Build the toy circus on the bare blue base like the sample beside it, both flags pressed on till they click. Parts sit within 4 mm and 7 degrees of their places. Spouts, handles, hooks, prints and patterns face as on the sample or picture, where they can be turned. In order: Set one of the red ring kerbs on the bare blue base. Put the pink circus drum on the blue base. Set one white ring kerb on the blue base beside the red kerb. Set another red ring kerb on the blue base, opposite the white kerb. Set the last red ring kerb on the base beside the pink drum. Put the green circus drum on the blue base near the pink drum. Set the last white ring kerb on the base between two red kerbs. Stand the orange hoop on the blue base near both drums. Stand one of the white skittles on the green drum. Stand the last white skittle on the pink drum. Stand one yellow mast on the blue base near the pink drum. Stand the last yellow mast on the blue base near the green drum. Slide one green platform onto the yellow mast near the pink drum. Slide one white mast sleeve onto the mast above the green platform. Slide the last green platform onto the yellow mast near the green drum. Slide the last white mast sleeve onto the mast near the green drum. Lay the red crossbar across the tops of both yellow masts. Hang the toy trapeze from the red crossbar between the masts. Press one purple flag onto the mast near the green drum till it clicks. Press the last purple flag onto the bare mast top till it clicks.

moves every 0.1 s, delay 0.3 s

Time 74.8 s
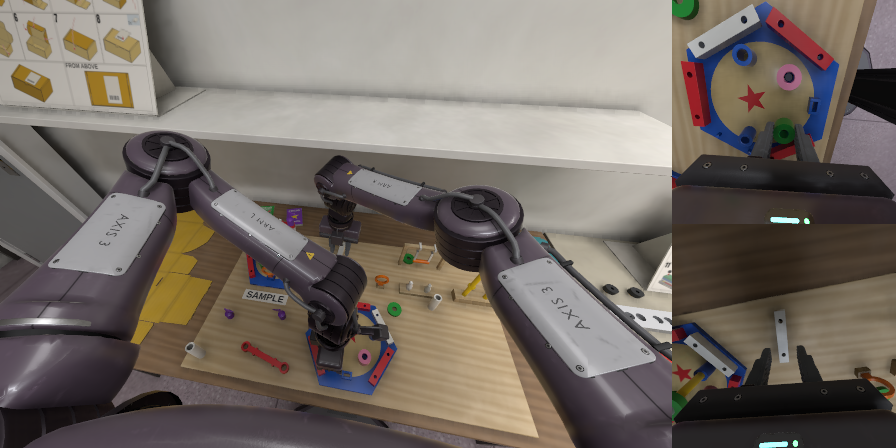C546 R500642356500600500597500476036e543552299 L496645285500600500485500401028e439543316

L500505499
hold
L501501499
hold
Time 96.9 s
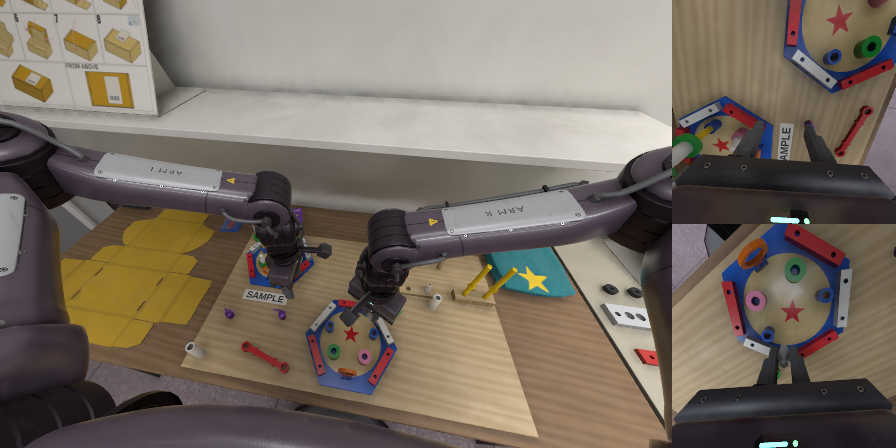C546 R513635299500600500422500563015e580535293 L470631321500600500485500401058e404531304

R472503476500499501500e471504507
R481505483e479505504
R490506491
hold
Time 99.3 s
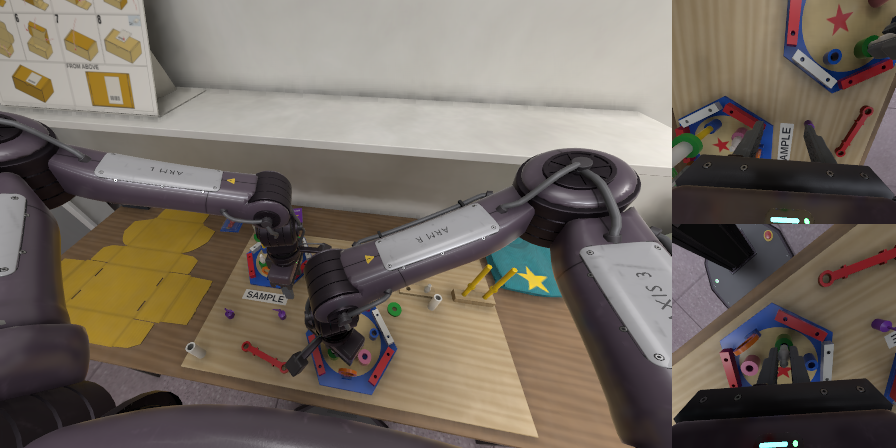C546 R496639286500600500422500562015e562540299 L470631321500600500485500401058e405532304

R501505499
R501504499
R501504499
hold
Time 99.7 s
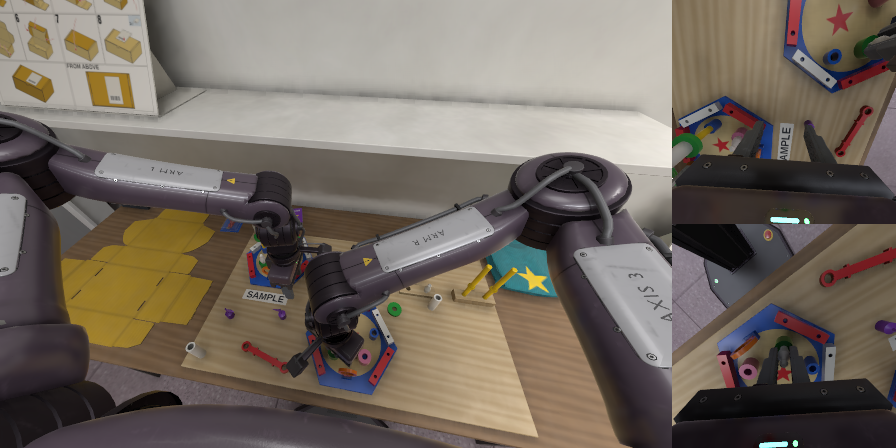C546 R496642286499600500421500562015e562541299 L470631321500600500485500401058e405532304

R501501499
hold
hold
R501500499
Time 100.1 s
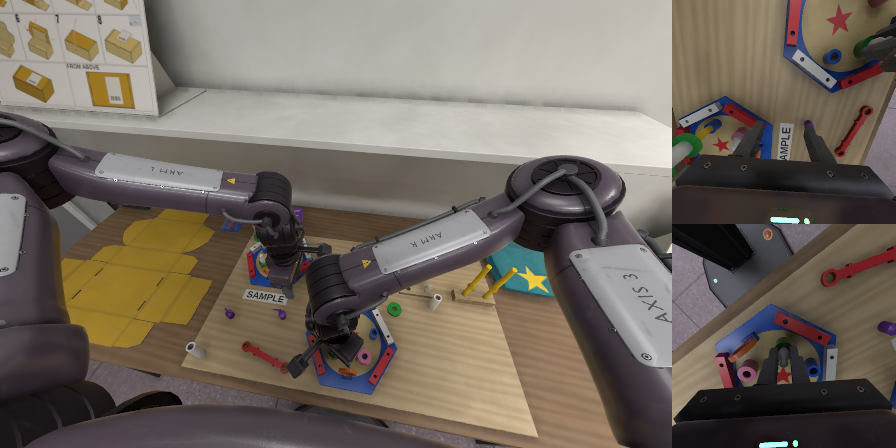C546 R496642286500600500421500562015e561542299 L470631321500600500485500401058e405532304

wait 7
R501499499500500500510
R501499499500500500509
hold
hold
R500498499
R500492499
R501484499
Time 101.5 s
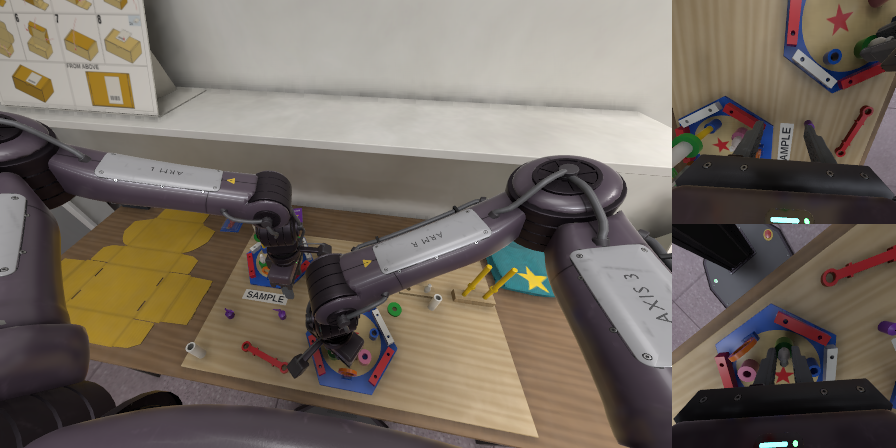C546 R496642286500600500421500562024e562542299 L470631321500600500485500401058e405532304

R502479500
R505479501500500500512e506482496
R515483507e513481493
R526489515
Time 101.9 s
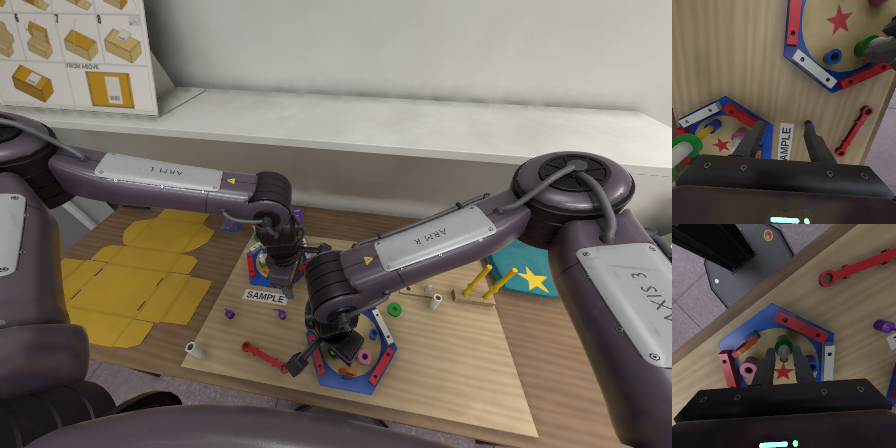C546 R496638286499600500422500562024e563538298 L470631321500600500485500401058e405532304

R537494521500500500500
R544497524
R546500526
R545501526
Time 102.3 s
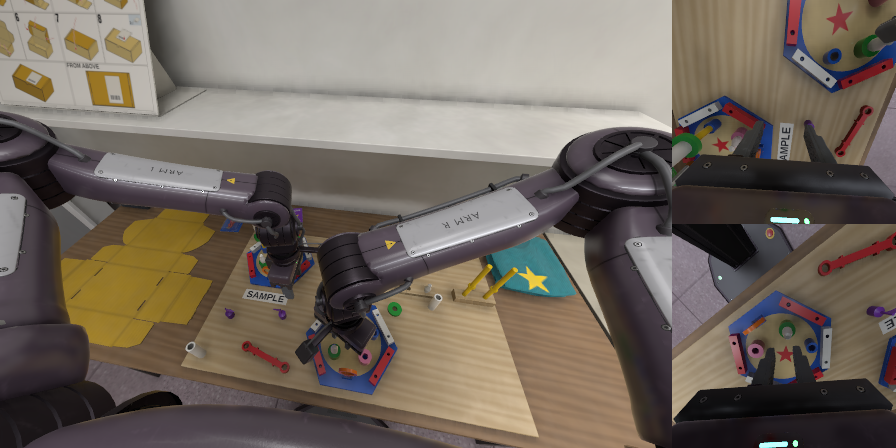C546 R505631291500600500422500562035e575532295 L470631321500600500485500401058e405531304

R545501525e532498482
R546501525e529496481
R546501526
R545501526
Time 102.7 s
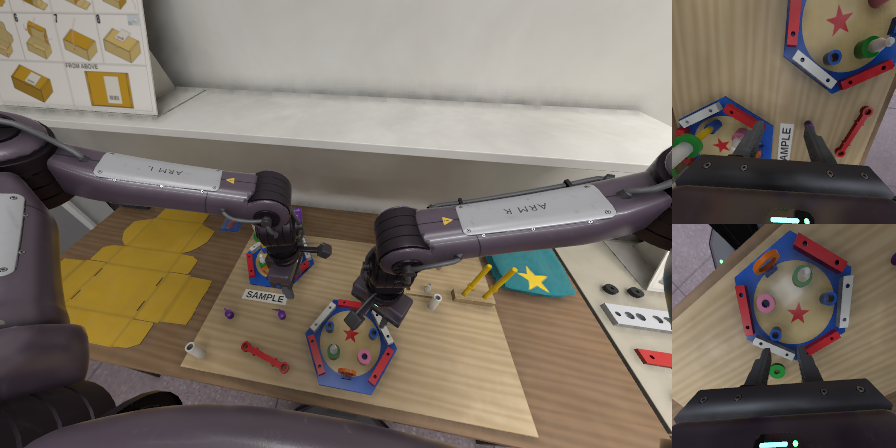C546 R524631303500600499422500562036e591531287 L470631321500600500485500401058e404531304

R544501526
R542503524
R538504522
R532506518
